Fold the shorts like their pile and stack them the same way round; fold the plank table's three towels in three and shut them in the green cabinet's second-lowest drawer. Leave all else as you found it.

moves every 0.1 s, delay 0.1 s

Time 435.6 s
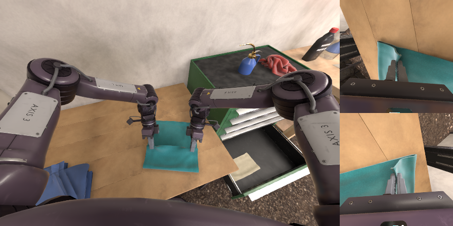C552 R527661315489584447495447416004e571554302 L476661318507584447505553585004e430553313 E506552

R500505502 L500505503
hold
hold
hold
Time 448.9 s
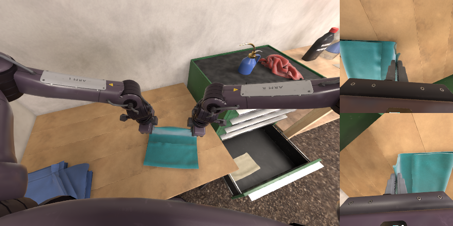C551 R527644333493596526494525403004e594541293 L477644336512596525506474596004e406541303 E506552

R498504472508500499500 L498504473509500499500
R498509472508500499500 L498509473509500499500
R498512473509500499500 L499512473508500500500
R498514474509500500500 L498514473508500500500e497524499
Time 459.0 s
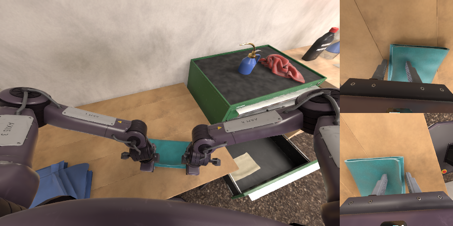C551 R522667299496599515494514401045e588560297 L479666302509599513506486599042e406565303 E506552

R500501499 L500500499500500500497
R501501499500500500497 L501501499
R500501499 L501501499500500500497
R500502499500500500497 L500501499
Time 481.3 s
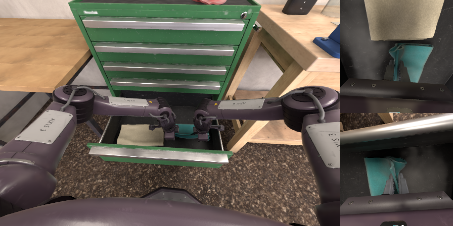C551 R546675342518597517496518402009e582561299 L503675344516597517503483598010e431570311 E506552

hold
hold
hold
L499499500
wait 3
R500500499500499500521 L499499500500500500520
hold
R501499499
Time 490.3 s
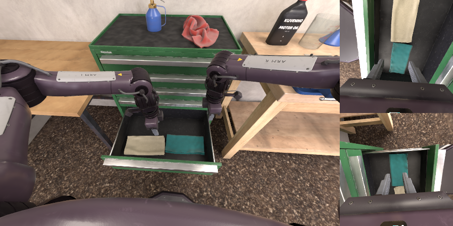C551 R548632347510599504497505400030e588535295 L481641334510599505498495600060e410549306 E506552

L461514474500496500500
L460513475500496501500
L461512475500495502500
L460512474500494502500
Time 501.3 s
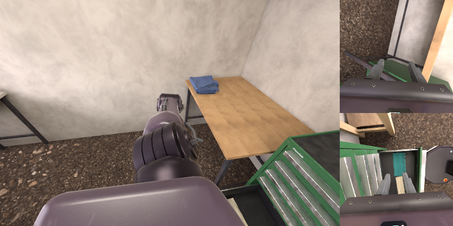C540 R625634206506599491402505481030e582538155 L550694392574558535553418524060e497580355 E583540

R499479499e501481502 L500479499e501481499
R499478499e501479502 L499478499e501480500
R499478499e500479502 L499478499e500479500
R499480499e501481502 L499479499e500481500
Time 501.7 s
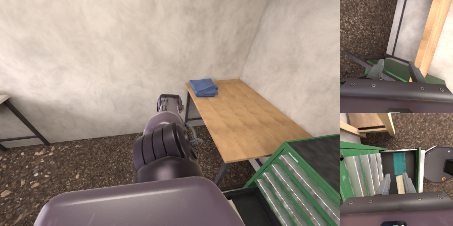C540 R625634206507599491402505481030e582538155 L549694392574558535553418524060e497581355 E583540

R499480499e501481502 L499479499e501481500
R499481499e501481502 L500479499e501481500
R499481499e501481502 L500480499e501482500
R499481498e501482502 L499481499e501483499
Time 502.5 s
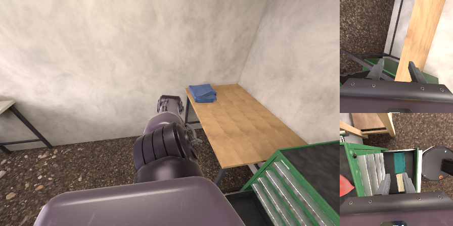C540 R625636206506599491402505481030e582539155 L549696392574558534553418524060e498582354 E583540

hold
hold
hold
E491500
E470501
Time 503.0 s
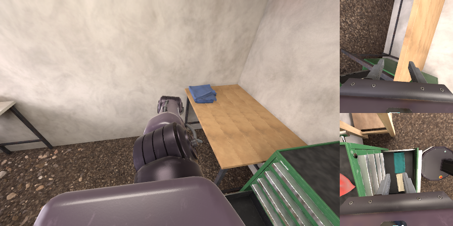C540 R625636206506599491402505481030e582539155 L549696392574558535553418524060e498583354 E583540

E440502
E409503
E382504
E361505
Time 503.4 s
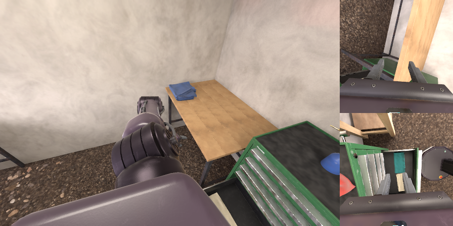C540 R627636233508599492408505461030e596539174 L513696399565558550546418535060e471582351 E571541

E349505
E346505
L500498499 E351505
E366505
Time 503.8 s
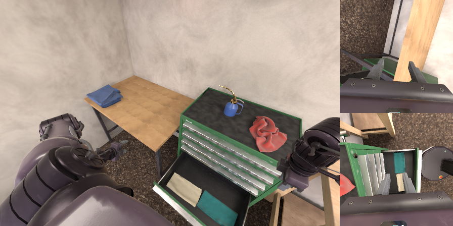C542 R599635307511599499449505414030e609538242 L410695374523558578517418555060e404582310 E534542

E389504
E420503
E453502
hold
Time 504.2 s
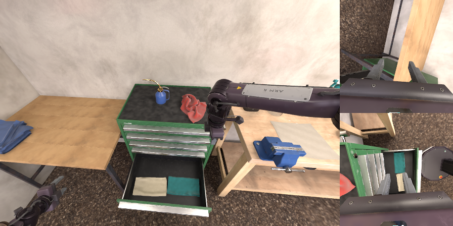C543 R546635347510599505499505400030e588538295 L349695310481558579487418556060e376581251 E504543

hold
hold
hold
hold
hold
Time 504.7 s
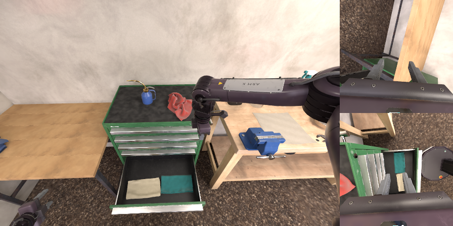C543 R537635350510599505507505400030e583538302 L343695298475558578482418555060e374581242 E500543

R502499500500499500505 L506493501499500500475
R503499501500498500500 L511487503498500499500
R503498502500498500500 L515483505497500498500
R504498502501497500500 L518480507497500498500
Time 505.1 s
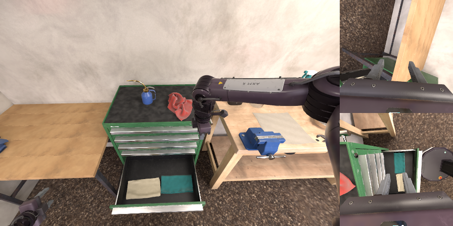C543 R538635351510599505509504400030e583538302 L346691299475560576481420557060e373577241 E500543

R505498503501496500500 L521477508497500498500
R505499503500496500500 L524475508496500498500
R505498504500496499500 L528472510495500497500
R506498505500495499500 L532469511495500497500
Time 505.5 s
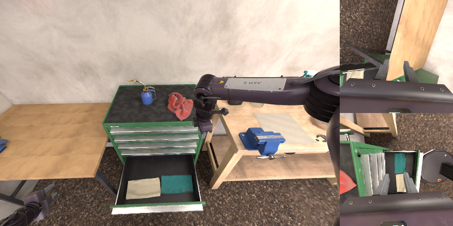C543 R539634353510599506514505401035e583537301 L355681303477565572479424561035e370564236 E500543

R506498505500494500500 L535467512494500497500
R507498505500494500500 L538466513494500496500
R507497506500494499500 L539466513494500496500
R507497507501494499500 L539467513493499496500
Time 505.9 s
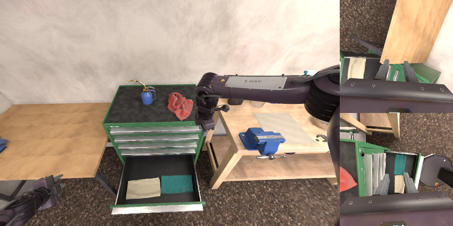C543 R541633356510599507523504403035e583537301 L371667309480572566474431568035e369552227 E500543

R506498506501494499500 L540470513493499496500
R506498506500494499500 L541472513494500496500
R506497507500494499500 L541473512494500496500
R506497506500494500500 L541474512493499496500
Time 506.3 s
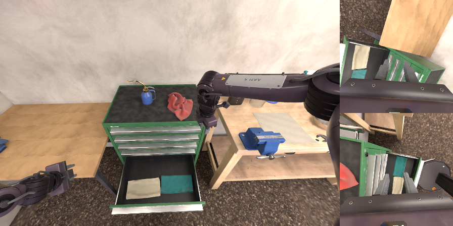C543 R544633359511599508532504405035e582536301 L389654315484579559470439574035e370548223 E500543

R507498506500494500500 L542477512493499497500
R508498506501493499500 L543480512493500497500
R507498506501493499500 L544482512493500496500
R506498506500494499500 L544484511493499496500
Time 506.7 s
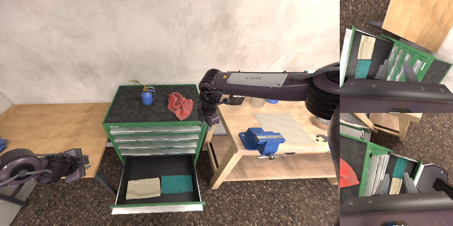C543 R546632362511599510542504409035e581536301 L407644321488586550467449579035e369553230 E500543

R506498506500494499500 L544487511494499496500
R507498506500494499500 L545490512494499496500e511517554
R507497506500494500500 L546491511495499496500e515511554
R506497506501494500500 L546490511495499496500
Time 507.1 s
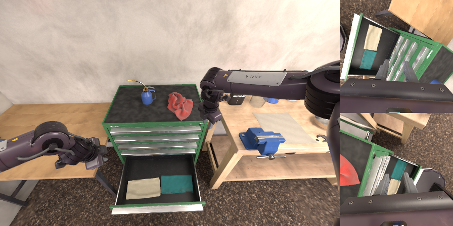C543 R549631366512599511550503414035e581535301 L426639327494590543463458583035e371562250 E500543

R507498505501494499500 L547491510495498495500
R507497505500494499500 L548491510496498495500e525501547
R506497506500494499500 L548492510496498495500e528488546
R506497506500494499500 L549492510496499495500e530481543
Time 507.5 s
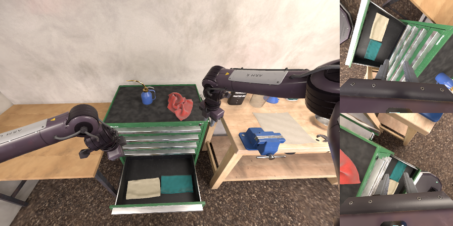C543 R551630369512599512558503419035e580534301 L446635332499593536458467584035e380564271 E500543

R506498506500494500500 L549492510496499495500e532478539
R506498506501494500500e499506502 L550492509496498495500e536474535
R507498505501494499500e499507502 L550493509496498495500e538474531
R507497505500493499500e496505502 L550493510496499495500e537484528
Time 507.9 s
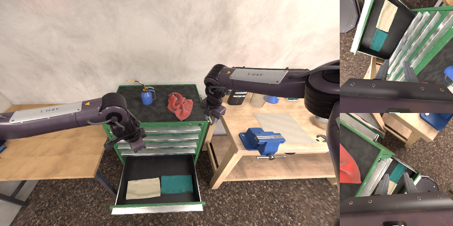C543 R553630372511598514566503425035e580535301 L468632337506595530453476585035e395554288 E500543

R506497506500493499500e495504503 L551493510496499494500e538496523
R505498505500494499500e496506503 L551494509496499494500e539501521
R504498505500494499500e496506503 L551495508497499495500
R505497506500494499500e495506503 L551495508497498495500
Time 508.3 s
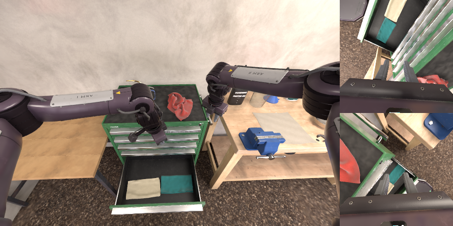C543 R556629375511598515573502432035e580536301 L490630342513596525450485585035e411550299 E500543

R505497505501494499500 L549496508496498495500
R505498504501495500500 L545497507497499495500
R504498504500496500500 L541497506498499495500
R503498503500496499500 L536497505498499496500
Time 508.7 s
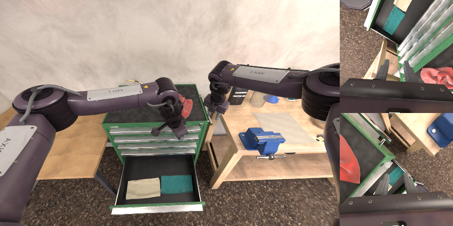C543 R558628378511598516579502438035e579537301 L512629346519596520447493585035e428551305 E500543

R502498502500496499500 L531498504498499497500
R502497502500497499500 L527499503498499497500
R501497502500497500500 L522499502498499497500
R501498501500498500500 L517499502
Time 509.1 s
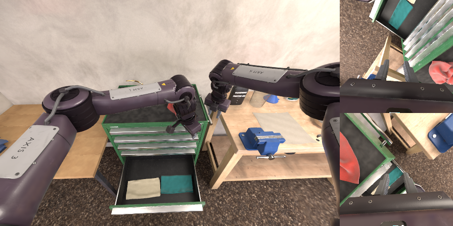C543 R559628380511598516582500443035e578537302 L525628348523596516446499584035e441553306 E500543

L509499501500500499500
hold
hold
hold
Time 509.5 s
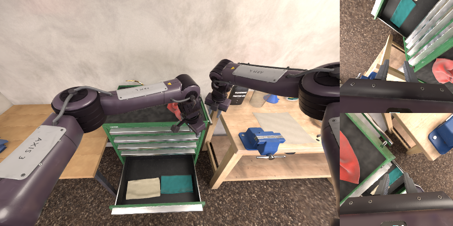C543 R559628380510598516583501444035e578537302 L529628349524596516445500584035e446553306 E500543

hold
hold
R499499498 L499499498
R498499497 L498499498
L497499498
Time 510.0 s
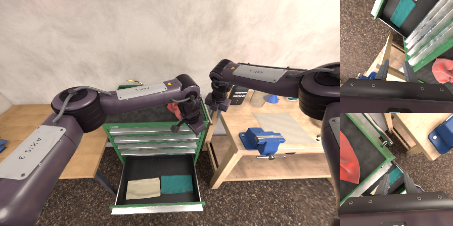C543 R559628380510598516583501444035e578537302 L529628349524596516445500584035e446553306 E500543

hold
hold
hold
B502498502
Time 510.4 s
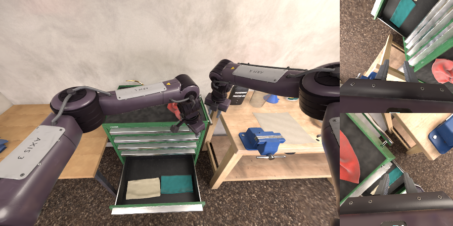C543 R559628380511598516583500444035e578537302 L529628349524596516445500584035e445553306 E500543

B506491509
B513482518
B520473527
B526465535
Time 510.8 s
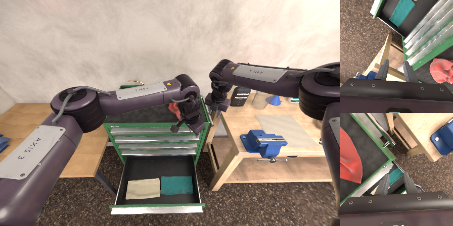C543 R560627381511598517583500444035e579537303 L529628349525596516445500584035e447553308 E500543

B531458542
B536454547
B538451550
B539450552
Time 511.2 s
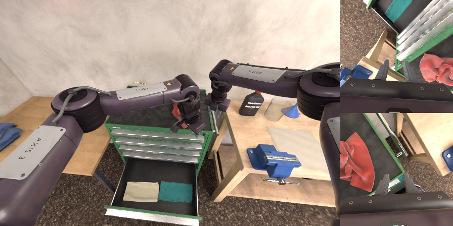C543 R559628381510598516583500444035e577537302 L529628349524596516445500584035e445553307 E500543

B539450552
B538452550
B534456546
B530461540
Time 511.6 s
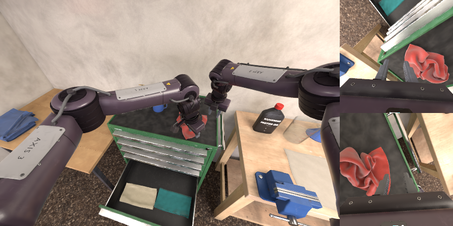C543 R559628380510598516583501444035e577537302 L528628349524596516445500584035e445553306 E500543

B525467533
B518475525
B511484516
B505493507
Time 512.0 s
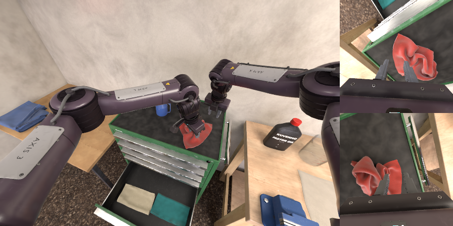C543 R558628379510598516583500444035e577536300 L528628348524596516445500584035e443553305 E500543

hold
hold
hold
hold
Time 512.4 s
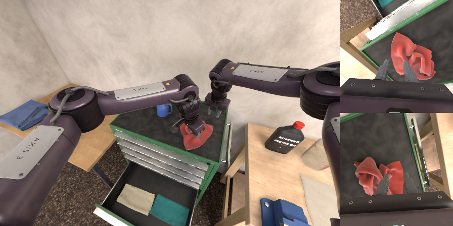C543 R559627380511598516583500444035e578536302 L528628348524596516445500584035e445553307 E500543

hold
hold
hold
hold
